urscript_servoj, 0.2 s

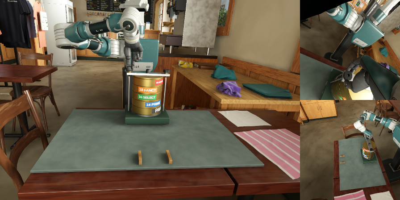R joints 105 43 -85 98 140 -109 -93, 403 -119 262, 1 -1 -100, -94 34 -1, 25, tips 14 27 124, 24 67 126, 6 67 125, -10 40 65, -21 39 58. Torso joints 564. Base. Camera 1266 -282 412, -90 28 -33, 28 96 6
servoj([1.8282, 0.7583, -1.4888, 1.7024, 2.4464, -1.9004, -1.6250])
rq_move(188)
set_thumb([0.014, 0.027, 0.124])
set_index([0.024, 0.067, 0.126])
set_middle([0.006, 0.067, 0.125])
set_ring([-0.010, 0.040, 0.065])
set_little([-0.021, 0.039, 0.058])
set_torso([0.564])
set_base([0.000, 0.000, 0.0000])

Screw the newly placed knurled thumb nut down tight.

servoj([1.8680, 0.8947, -1.5283, 1.7848, 2.4447, -1.6543, -1.3064])
rq_move(231)
set_thumb([0.016, 0.045, 0.119])
set_index([0.023, 0.059, 0.123])
set_middle([0.006, 0.060, 0.123])
set_ring([-0.010, 0.040, 0.062])
set_little([-0.020, 0.040, 0.055])
set_base([0.000, 0.000, -0.0001])
